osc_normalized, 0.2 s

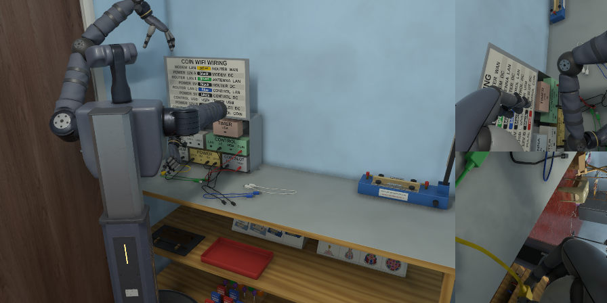R 413 -71 850, -35 65 -68, -72 -65 -25, 4, tips 15 33 124, 16 59 126, 7 45 62, -10 43 56, -22 42 51. L 424 -92 1450, 15 16 -97, -13 98 14, 96, tips 15 12 123, 21 -106 124, 4 -106 125, -13 -107 122, -28 -104 102. Base. Camera -1350 -373 1599, 94 -1 -35, -2 -100 -3

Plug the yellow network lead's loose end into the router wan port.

[0.064, 0.005, 0.090, 0.094, -0.036, -0.200, 1.00, 0.001, 0.004, 0.000, 0.001, 0.002, -0.006, 0.000, 0.000, 0.000, 0.000, 0.000, 0.000, 0.000, 0.000, 0.000, 0.000, 0.000, 0.000, 0.000, 0.000, 0.000, -1.00, 0.000, 0.000, 0.000, 0.000, 0.000, 0.000, 0.000, 0.000, 0.000, 0.000, 0.000, 0.000, 0.000, 0.000, 0.000, 0.000, 0.000, 0.000]
